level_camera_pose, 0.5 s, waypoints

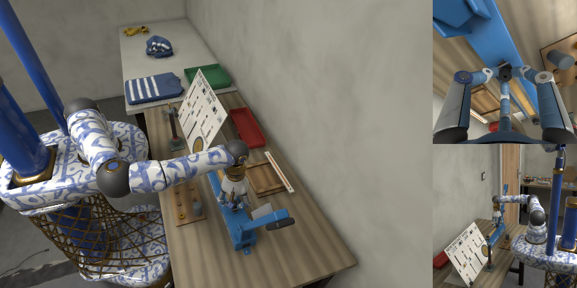R 46 773 508, 0 100 -1, -75 1 66, 26, tips 0 -21 145, 18 11 145, -18 11 146. Base. Camera 1642, -2 69 72, 100 2 0
R512693377500600499425501566026t500500500i500500500m500500500 B500500500

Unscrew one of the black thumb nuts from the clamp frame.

R511693377500600499522501598031t500498500i502501501m498501501
